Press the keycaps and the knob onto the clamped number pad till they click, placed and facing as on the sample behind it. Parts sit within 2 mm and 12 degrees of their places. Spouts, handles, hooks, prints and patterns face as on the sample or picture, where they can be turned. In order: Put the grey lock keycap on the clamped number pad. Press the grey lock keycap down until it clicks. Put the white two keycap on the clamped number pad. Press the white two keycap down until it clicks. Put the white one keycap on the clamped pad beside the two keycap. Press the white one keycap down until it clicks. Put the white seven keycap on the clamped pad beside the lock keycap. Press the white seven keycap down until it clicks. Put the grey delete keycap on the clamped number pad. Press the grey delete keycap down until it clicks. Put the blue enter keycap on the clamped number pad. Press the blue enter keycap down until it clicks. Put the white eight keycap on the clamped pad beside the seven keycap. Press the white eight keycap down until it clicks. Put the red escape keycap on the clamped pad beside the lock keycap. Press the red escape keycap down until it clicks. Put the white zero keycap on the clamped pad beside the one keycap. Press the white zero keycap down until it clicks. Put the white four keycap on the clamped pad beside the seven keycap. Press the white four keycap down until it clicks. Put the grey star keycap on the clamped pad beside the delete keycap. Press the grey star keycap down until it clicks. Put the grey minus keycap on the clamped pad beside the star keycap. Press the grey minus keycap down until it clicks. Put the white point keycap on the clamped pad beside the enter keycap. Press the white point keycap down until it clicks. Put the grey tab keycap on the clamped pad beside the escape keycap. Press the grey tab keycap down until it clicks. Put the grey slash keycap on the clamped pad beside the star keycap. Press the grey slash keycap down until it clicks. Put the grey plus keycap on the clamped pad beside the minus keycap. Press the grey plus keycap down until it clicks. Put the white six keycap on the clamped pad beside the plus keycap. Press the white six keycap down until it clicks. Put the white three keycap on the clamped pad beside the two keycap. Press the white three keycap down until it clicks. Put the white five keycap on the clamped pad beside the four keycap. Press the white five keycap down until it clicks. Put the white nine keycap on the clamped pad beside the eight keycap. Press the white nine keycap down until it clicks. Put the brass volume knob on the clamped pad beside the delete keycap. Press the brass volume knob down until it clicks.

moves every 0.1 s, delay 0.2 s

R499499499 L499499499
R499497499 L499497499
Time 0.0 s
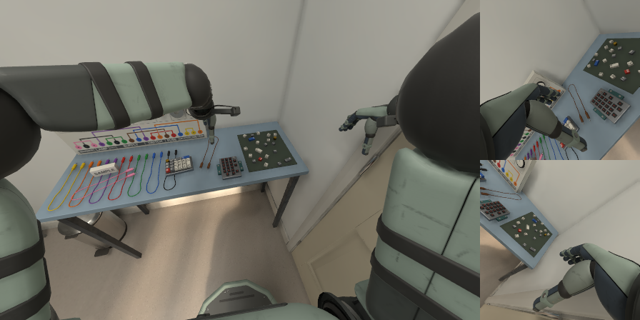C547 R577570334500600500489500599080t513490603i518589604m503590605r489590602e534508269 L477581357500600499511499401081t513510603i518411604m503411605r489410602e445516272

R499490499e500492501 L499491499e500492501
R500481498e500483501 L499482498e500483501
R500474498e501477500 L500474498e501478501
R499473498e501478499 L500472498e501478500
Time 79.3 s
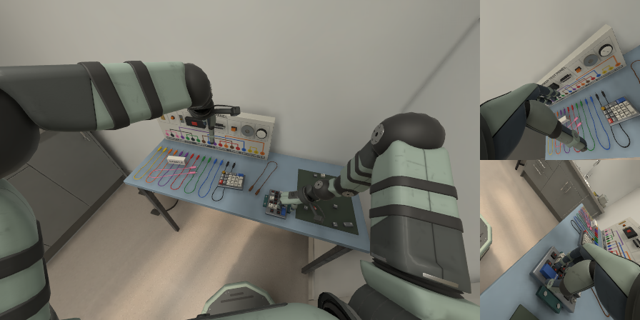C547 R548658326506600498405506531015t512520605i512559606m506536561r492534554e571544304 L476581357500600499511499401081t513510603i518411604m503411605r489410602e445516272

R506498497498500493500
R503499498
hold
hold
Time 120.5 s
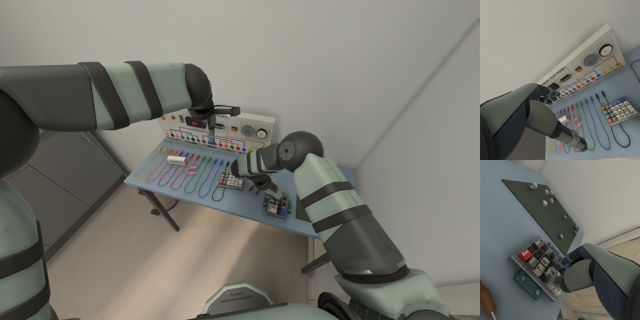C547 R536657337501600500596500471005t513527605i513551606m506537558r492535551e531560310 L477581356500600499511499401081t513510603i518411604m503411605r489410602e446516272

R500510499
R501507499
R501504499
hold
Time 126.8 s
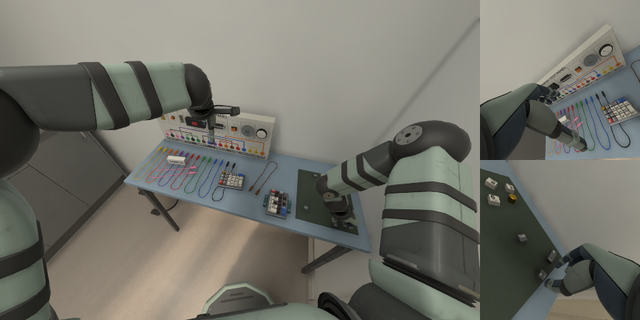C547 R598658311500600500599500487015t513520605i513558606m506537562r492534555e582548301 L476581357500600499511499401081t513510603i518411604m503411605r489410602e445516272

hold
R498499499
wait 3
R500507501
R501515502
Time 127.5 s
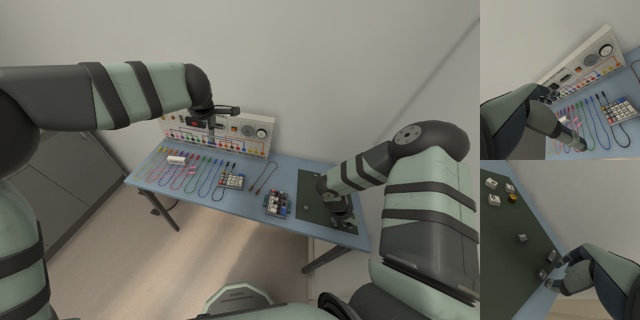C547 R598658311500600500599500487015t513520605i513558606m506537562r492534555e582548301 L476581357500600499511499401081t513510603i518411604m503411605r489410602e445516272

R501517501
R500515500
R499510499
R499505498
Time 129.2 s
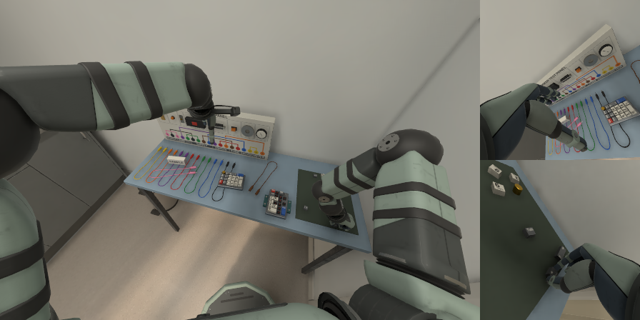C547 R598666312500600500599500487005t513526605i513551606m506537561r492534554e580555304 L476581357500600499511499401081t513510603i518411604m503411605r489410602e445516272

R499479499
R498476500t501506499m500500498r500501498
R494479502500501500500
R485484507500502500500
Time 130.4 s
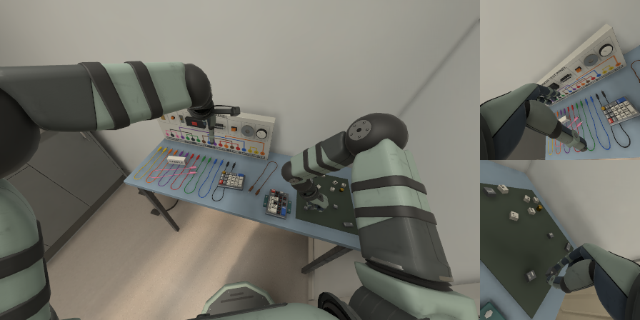C547 R570655329500600500598500478005t513526605i513551605m506537558r492535551e558549309 L477581357500600499511499401081t513510603i518411604m503411605r489410602e446516272

R455503525500504500500
R462503522500503500500
R471503516500503500500
R482502510
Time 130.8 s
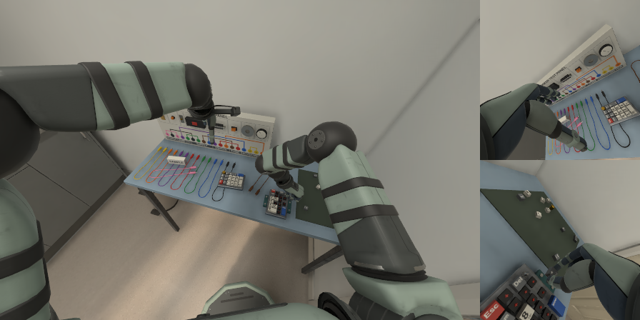C547 R552656340500600500596500472005t513526605i513551605m506537558r492535551e542557311 L477581356500600499511499401081t513510603i518411604m503411605r489410602e446516272

R491501504
R498499501
R500499499
hold
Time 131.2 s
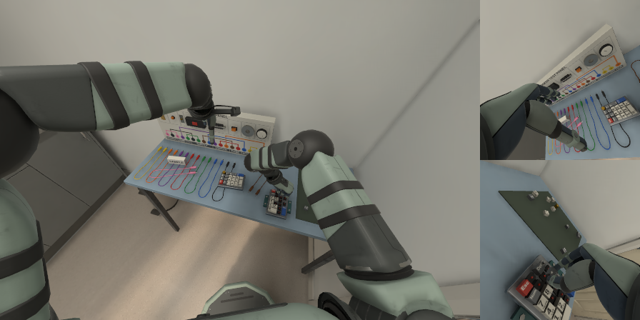C547 R547656343500600500596500471005t513526605i513551605m506537558r492535551e537560311 L477581356500600499511499401081t513510603i518411604m503411605r489410602e446516272

hold
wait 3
R501499498
hold
hold
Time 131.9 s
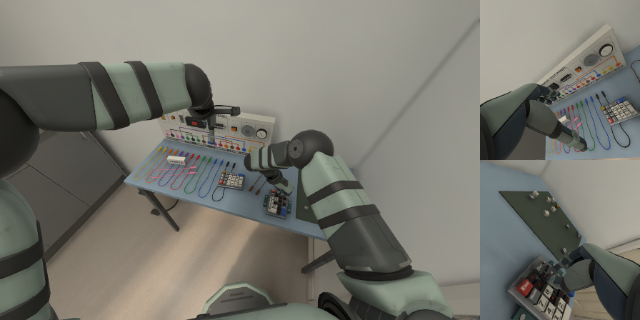C547 R547656343500600500596500471005t513526605i513551605m506537558r492535551e537560311 L477581356500600499511499401081t513510603i518411604m503411605r489410602e446516272

hold
R500503499500502500500
R499507498500504500500
R499511498
R500511499
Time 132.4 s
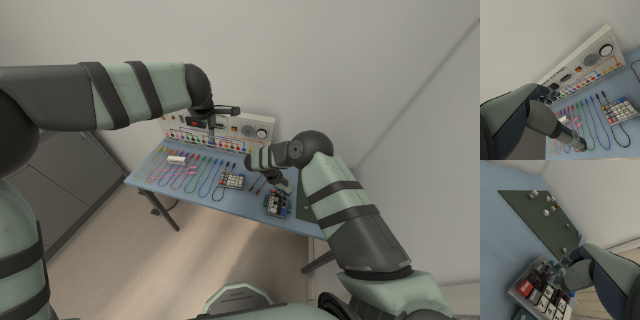C547 R547658343500600500595500468005t513526605i513551605m506537558r492535551e537561311 L477581356500600499511499401081t513510603i518411604m503411605r489410602e446516272

R500508499
hold
hold
hold
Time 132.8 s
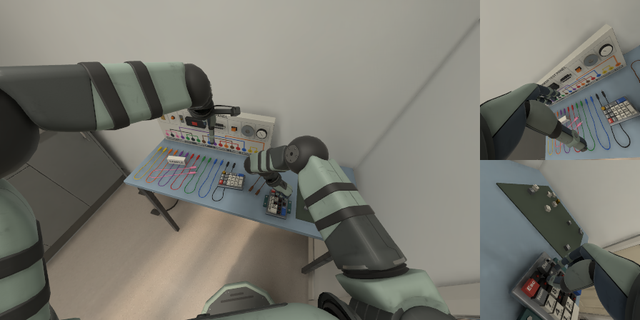C547 R547661343500600500595500468005t513526605i513551605m506537558r492535551e536564312 L477581356500600499511499401081t513510603i518411604m503411605r489410602e446516272

R500500499t501503499i500497499
R500501499t499500500i500499500
Rt500499500i500501500
Rt500499500
Rt500499500i500501500
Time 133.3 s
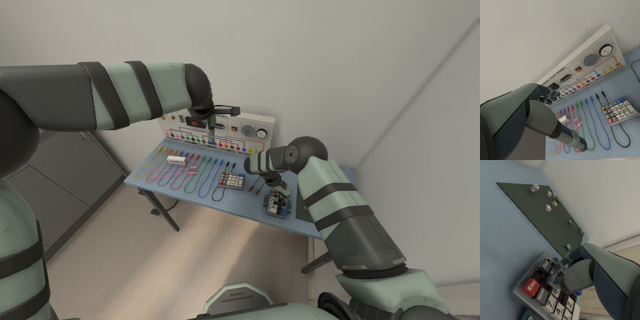C547 R547662343500600500595500468006t512525605i513552606m506537558r492535551e536565312 L477581356500600499511499401081t513510603i518411604m503411605r489410602e446516272

R500499498t500499500i500501500
R500497498t500494500i500505500
R500494499t500493500i500506500m500500502r500499502
R499492499501500501500t500496500i499504500r500499503
R497491499501500503500r500499503
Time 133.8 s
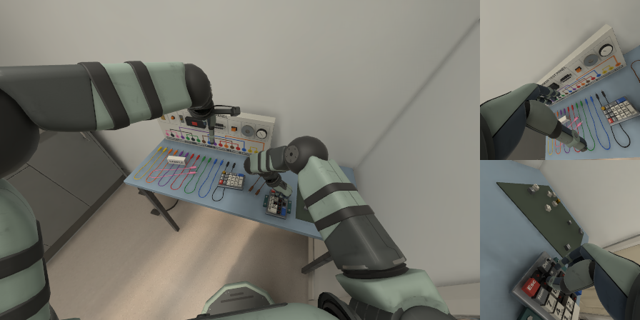C547 R547661343500600500595500468013t512521605i513556606m506537558r492535552e536564311 L477581356500600499511499401081t513510603i518411604m503411605r489410602e446516272

R494492500502500506500t500501500m500500502r500500502
R492494501503500508500
R492496501503500508500r500500501
R494498500502500506500m499500502
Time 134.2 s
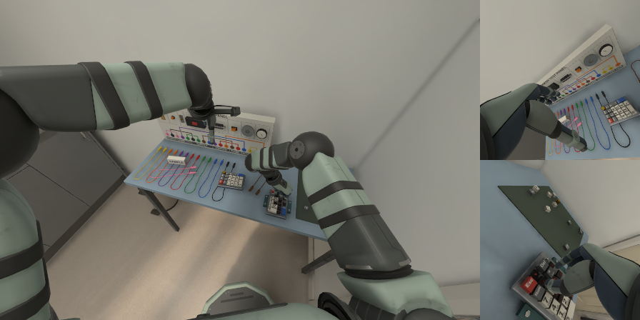C547 R545658344493600503594508468015t512520605i512558606m506537560r492534555e540559311 L477581356500600499511499401081t513510603i518411604m503411605r489410602e446516272

R496499499501500504500
R498499499
Rm500500501
hold
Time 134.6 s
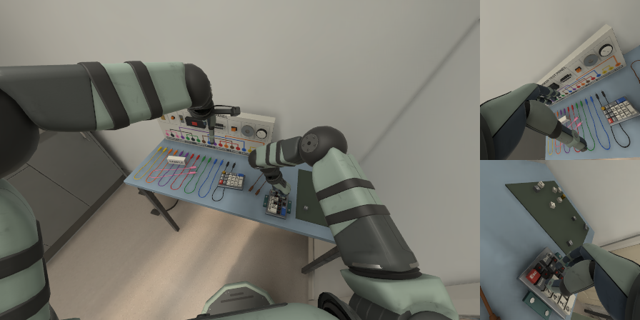C547 R543658344487599505594514468015t512520605i512558606m505537562r492534555e543557311 L477581356500600499511499401081t513510603i518411604m503411605r489410602e446516272

hold
R500502499
R500505498
R500506498
R500506499
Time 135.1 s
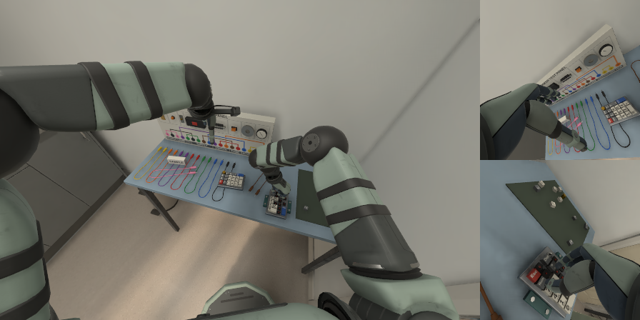C547 R543659344487599505594514468014t512520605i512558606m505537562r492534555e543558312 L477581356500600499511499401081t513510603i518411604m503411605r489410602e446516272

R499509499i500501500
R499511499
R498514500i500503501
R498515500
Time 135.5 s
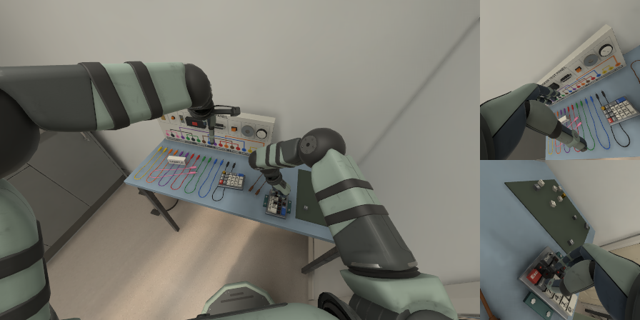C547 R543660345488599505594513467013t512520605i513555604m505537562r492534555e543560313 L477581357500600500511500401081t513510603i518411604m503411605r489410602e446516273

R497515500i500506502
Ri500507502
Ri500508503
Ri500509503
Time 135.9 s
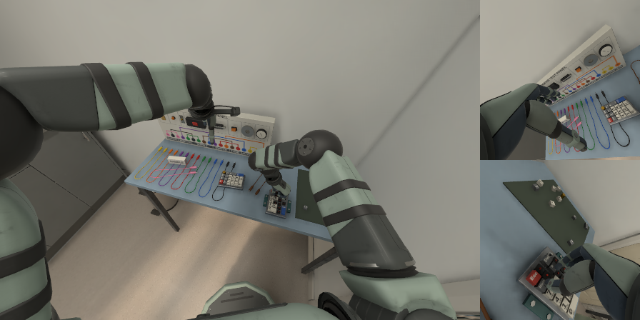C547 R544660346489599506594512467012t512520605i513554603m505537562r492534555e542561314 L477581357500600500511500401081t513510603i518411604m503411605r489410602e446516274

R497512500i500510503
R497504500i500511503
R497496500i500511503
R499493500i499510503
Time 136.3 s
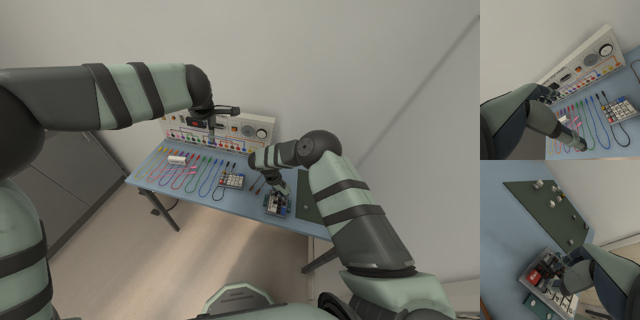C547 R543660345489599505594513467014t512520605i513556605m505537563r492534555e542560313 L477581358500600499511499401081t513510603i518411604m503411605r489410602e446516274

R502491498
R506490495500502500500i499500500
R513492491500504499500i500494498
R525495487499507497500i500493498
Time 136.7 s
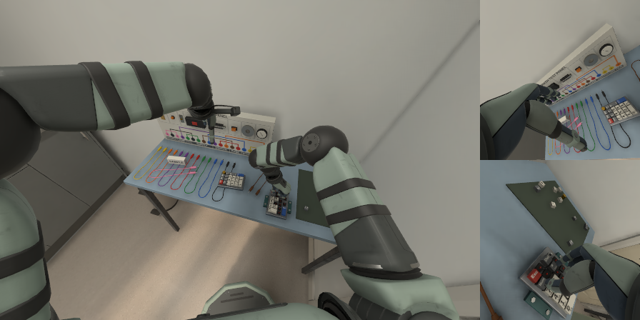C547 R544657344487599504593513467018t512520605i512566607m505537563r492534555e544557311 L477581356500600499511499401081t513510603i518411604m503411605r489410602e446516271

R537497483498509495500i500495499
R546499479497511494500
R549501477497512494500
R544504479498511495500
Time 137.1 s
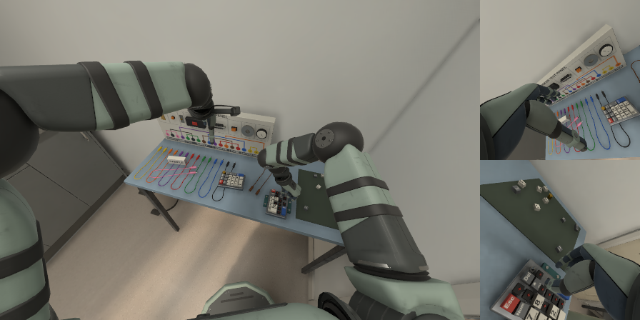C547 R560655336495600503588506453015t512520605i512559606m505537563r492534555e552555311 L477581356500600499511499401081t513510603i518411604m503411605r489410602e446516271

R534506483498509496500
R521505489498506497500
R510503494
hold
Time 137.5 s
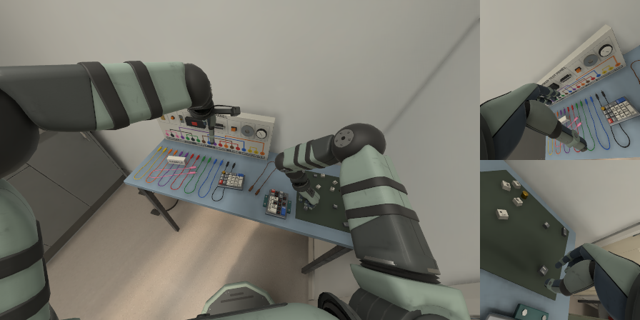C547 R572658331499600500583501444015t512520605i513559606m505537563r492534555e560556311 L476581356500600499511499401081t513510603i518411604m503411605r489410602e445516272

hold
hold
hold
hold
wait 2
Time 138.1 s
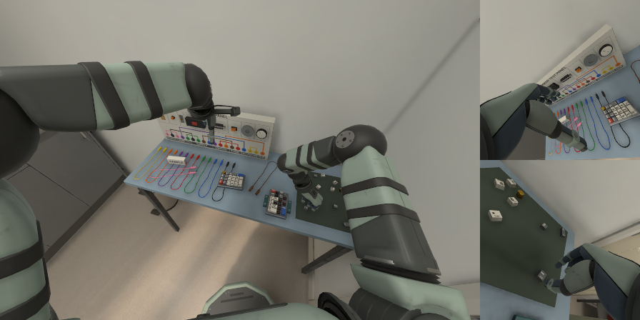C547 R573658330500600500583500444015t512520605i513559606m505537563r492534555e561557311 L477581356500600499511499401081t513510603i518411604m503411605r489410602e445516272

R499500499
hold
R499499499
hold
R499500499
R500507500
R502514501
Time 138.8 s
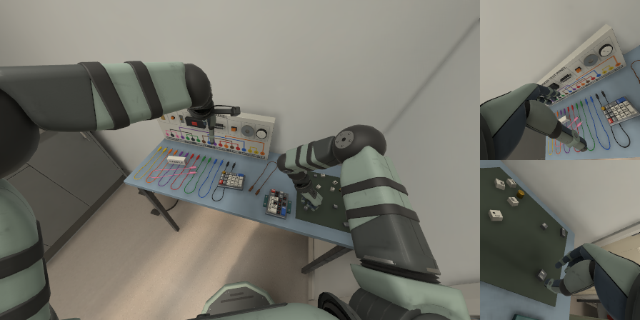C547 R573658330500600500583500444015t512520605i513559606m505537563r492534555e561557311 L477581356500600499511499401081t513510603i518411604m503411605r489410602e445516272

R502517500
R500515499
R499510499
R499505499
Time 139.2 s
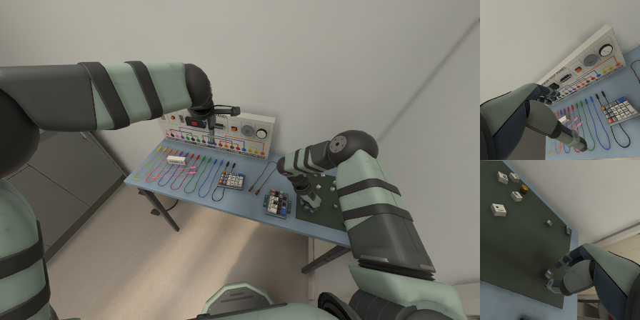C547 R573665331500600500583500444015t512520605i513559606m505537563r492534555e560562312 L477581356500600499511499401081t513510603i518411604m503411605r489410602e445516271

hold
R499500499
hold
hold
Rt500503500i500496500
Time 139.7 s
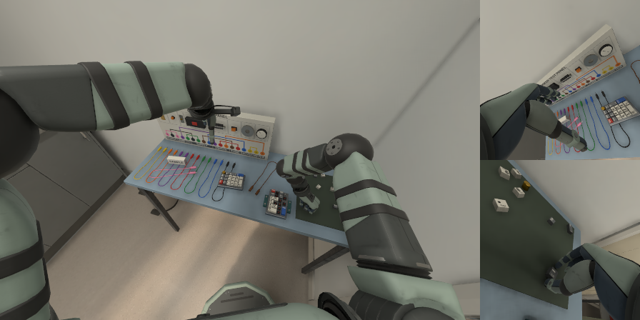C547 R573666331500600500583500444015t512520605i513559606m505537563r492534555e559563312 L477581356500600499511499401081t513510603i518411604m503411605r489410602e445516272

Rt500506500i500493500
Rt500506500
Rt500506500i501493500
Rt500506500i501493500
Rt500503499i500496499
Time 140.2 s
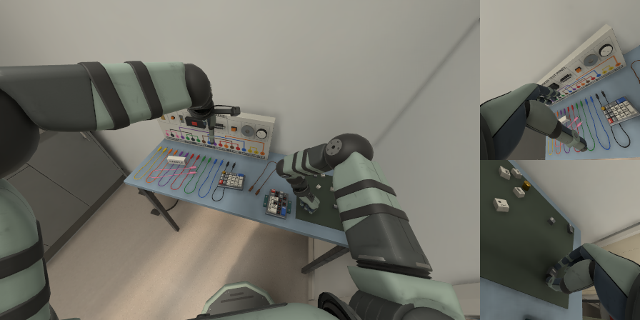C547 R573666331500600500583500444007t513525605i513553606m505537563r492534555e559563312 L477581356500600499511499401081t513510603i518411604m503411605r489410602e445516272

R500498499t501505498i501494498m500500498r500500499
R500489499m500500497r500500498
R500479499500499500500t501506498i501495498
R498476499500497500500m500500497r500500498
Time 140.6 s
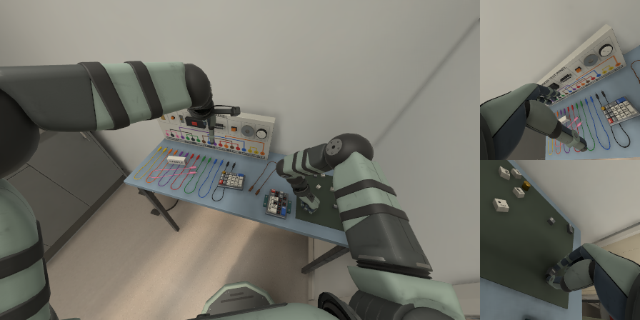C547 R574666331500600500583500444005t513526605i513551606m505537562r492534555e560562312 L477581356500600499511499401081t513510603i518411604m503411605r489410602e445516272

R497479499500495500500
R494484501500486500500e497488497
R490488504500476500500t500505499m500500499r500501498
R485493506500465499500
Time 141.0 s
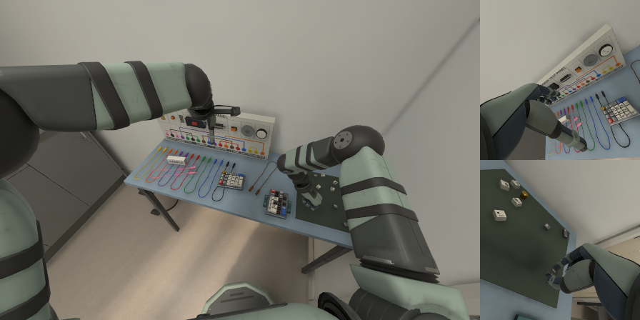C547 R572656331500600500588500452005t513526605i513551606m505537558r492534553e560555310 L477581356500600499511499401081t513510603i518411604m503411605r489410602e445516272

R482496508501457499500
R480498508501453500500
R479499508500451500500
R479499509500451500500
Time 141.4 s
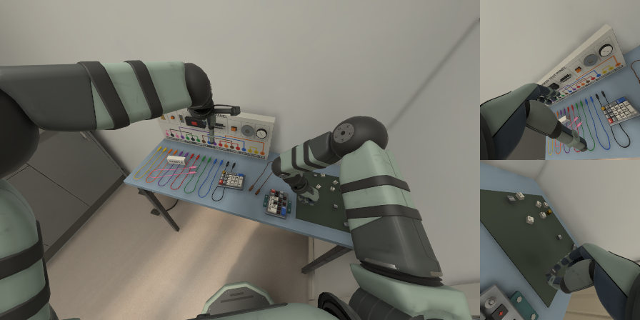C547 R567654334500600500600500499005t513526605i513551606m505537558r492535551e555548309 L477581356500600499511499401081t513510603i518411604m503411605r489410602e446516271

R480500509501451500500
R481501509501452500500
R482502509501454500500e519496497
R484502508501460500500e524498497
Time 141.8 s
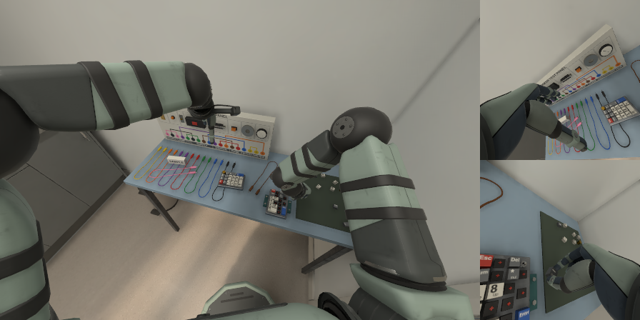C547 R559655339500600500577500564005t513526605i513551606m505537558r492535551e554544307 L477581357500600499511499401081t513510603i518411604m503411605r489410602e446516272

R488503506501469500500
R492502503500480500500
R495500501500490500500
R498499500500496500500
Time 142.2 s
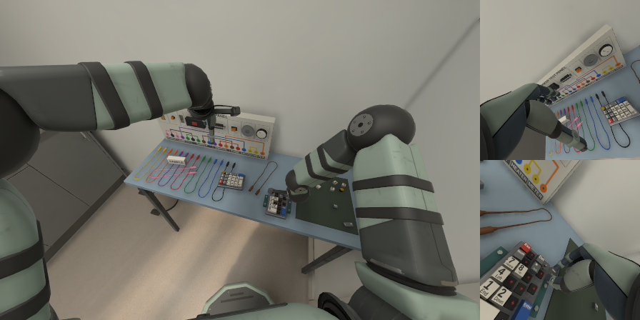C547 R553657342500600500535500594005t513526605i513551606m505537558r492535551e562543306 L476581357500600499511499401081t513510603i518411604m503411605r489410602e445516272

hold
hold
hold
R499505498500502500500
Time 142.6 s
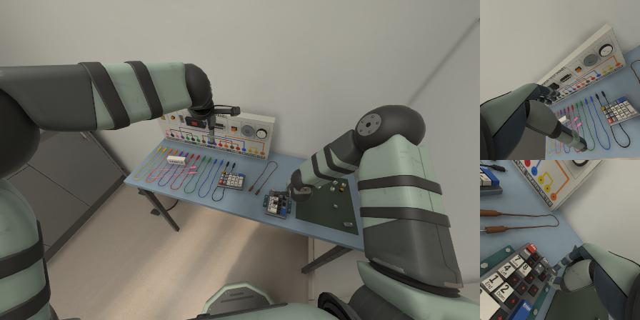C547 R552657342500600500529500596005t513526605i513551606m505537558r492535551e563543305 L477581357500600499511499401081t513510603i518411604m503411605r489410602e446516272

R498510498500504500500
R498510498
R499505499
R500501499
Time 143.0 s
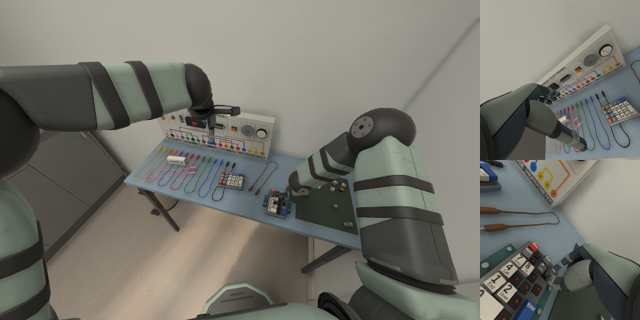C547 R552660342500600500533500595005t513526605i513551606m505537558r492535551e562546307 L477581357500600499511499401081t513510603i518411604m503411605r489410602e446516272

hold
hold
hold
R499500499t501504499i500497499
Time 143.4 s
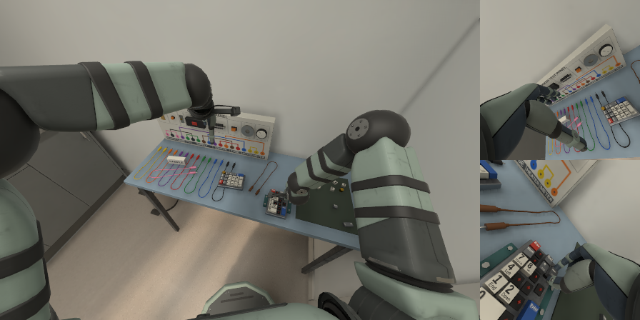C547 R552660342500600500533500595005t513526605i513551606m505537558r492535551e561546307 L477581357500600499511499401081t513510603i518411604m503411605r489410602e445516272

Rt500501500i500499500
R500500499t500499500i500501500
hold
Rt500499500i500501500
R499499499t500499500i500501500
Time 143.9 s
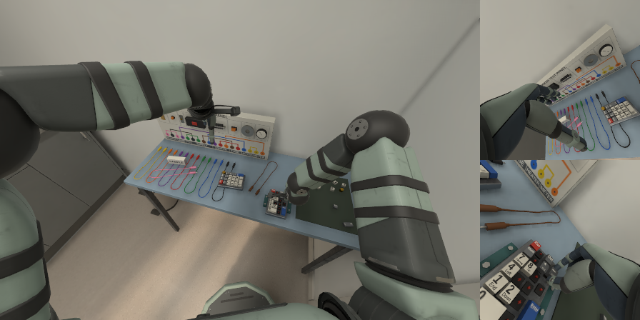C547 R552661342500600500533500595007t513525605i513552606m505537558r492535551e562546307 L477581357500600499511499401081t513510603i518411604m503411605r489410602e446516272

R499497499t500497500i500503500
R499496499t500495500i500506500m500500501r500500501
R499495498499500500500t500496500m500499503r500499503
R499495496498500501500t500498500r500499504
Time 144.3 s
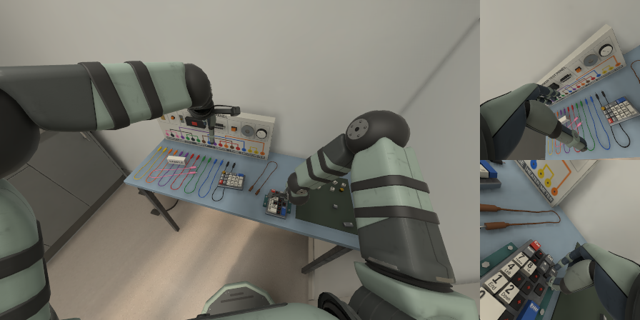C547 R552660342500600500533500595010t512523605i513554606m505537558r492535551e562546307 L477581357500600499511499401081t513510603i518411604m503411605r489410602e446516272

R498494493495500502500m500500503
R498495490492500502500r500500502
R498497490492500502500
R498498492494500502500m500500501
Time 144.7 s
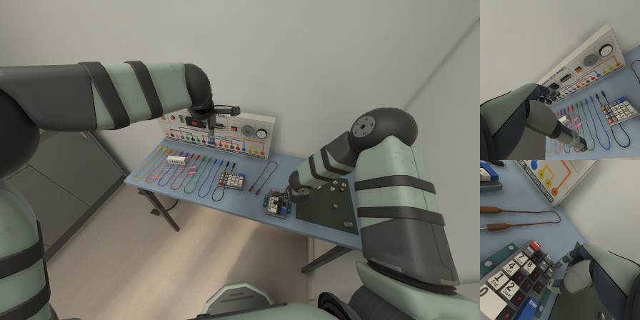C547 R552658340498600495533506594015t512520605i513559606m505536561r492534555e563543305 L477581357500600499511499401081t513510603i518411604m503411605r489410602e446516272

R498499495496500501500
hold
hold
hold
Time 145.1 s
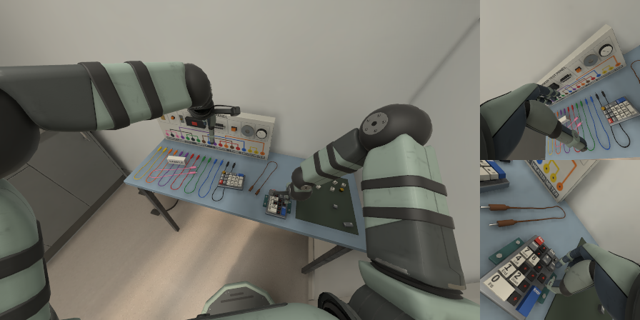C547 R551658337496599487532514594015t512520605i513559606m505536562r492534555e565542305 L477581357500600499511499401081t513510603i518411604m503411605r489410602e445516272

R500501499
R500504499
R500506499
R499507499
R499508498
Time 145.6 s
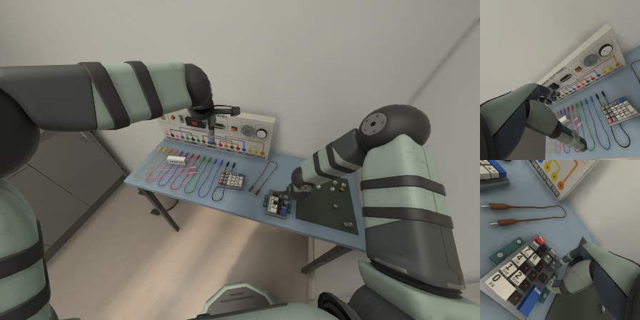C547 R551659338496599487533514594015t512520605i513558606m505536562r492534555e564543305 L477581357500600499511499401081t513510603i518411604m503411605r489410602e446516272

R499511497i499502500
R499513496
R499514495498500501500i499504501
R499514494
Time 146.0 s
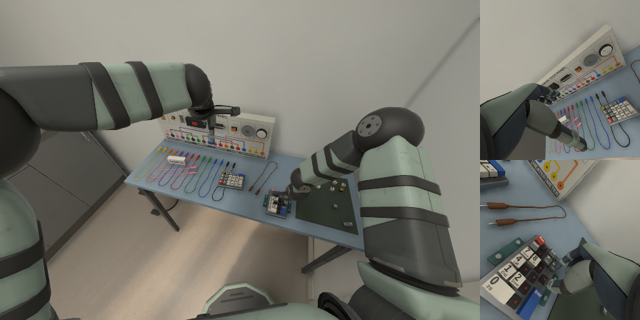C547 R551660339496599489533511594013t512520605i513555604m505536562r492534555e564545307 L477581357500600499511499401081t513510603i518411604m503411605r489410602e446516273

Ri499507503
Ri499508503
Ri499510503
R498512493i499511503
R498504493i499512503
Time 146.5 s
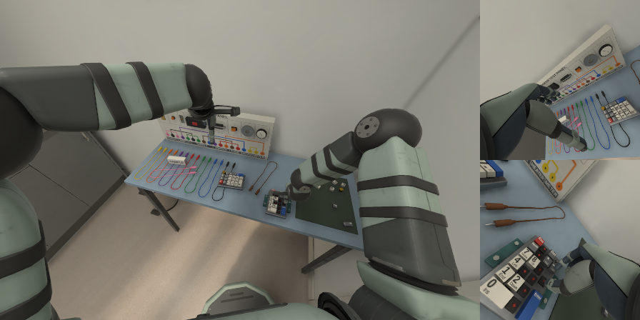C547 R551660340496599490533510594012t512520605i513553603m505536562r492534555e565545307 L477581357500600499511499401081t513510603i518411604m503411605r489410602e446516273

R499495493i499513503
R500492496i499511502
R501491499
R504491500500502500500i500496500
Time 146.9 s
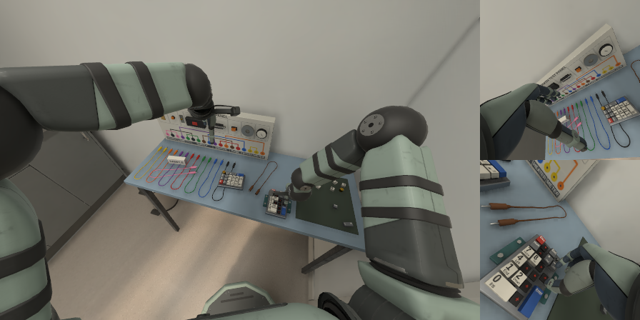C547 R551658338495599488533513594018t512520605i512565606m505537562r492534555e565542305 L476581357500600499511499401081t513510603i518411604m503411605r489410602e446516272

R510492502501504499500i500493499
R522495508502508499500
R533496514502511499500i500496499
R542498519503514499500
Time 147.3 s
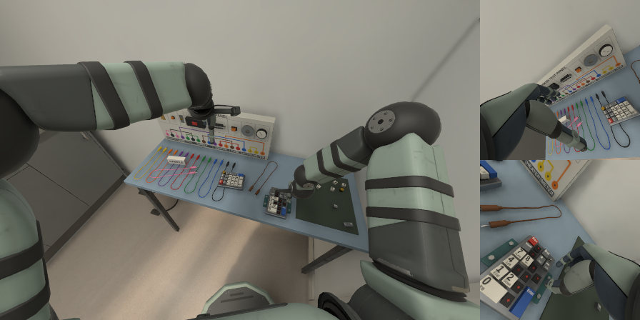C547 R556656340495599489538512592016t512520605i512560606m505537562r492534555e567541304 L477581357500600499511499401081t513510603i518411604m503411605r489410602e446516272

R546499520504516498500
R548500520504517497500
R548500521503517497500
R546502520503517498500e513516503
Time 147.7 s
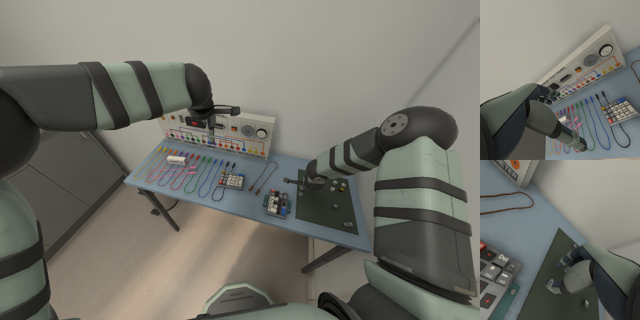C547 R574655348496600494558507581015t512520605i512559605m505537562r492534555e573543302 L476581357500600499511499401081t513510603i518411604m503411605r489410602e445516272

R544503519503516498500e511519504
R538505516503513497500
R530504513502510497500
R518502507501507498500
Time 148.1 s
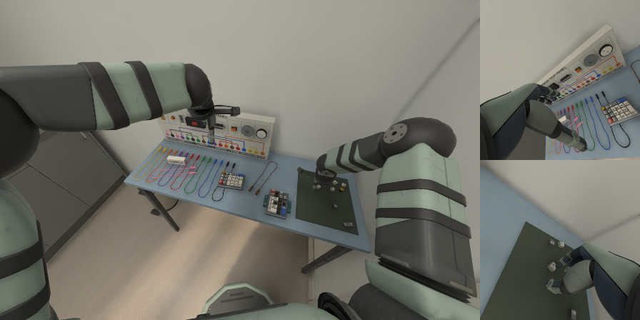C547 R594657357499600499575501566015t512520605i512559605m505537562r492534555e578549303 L476581357500600499511499401081t513510603i518411604m503411605r489410602e445516272

R508501503501504499500
hold
R500499499
hold
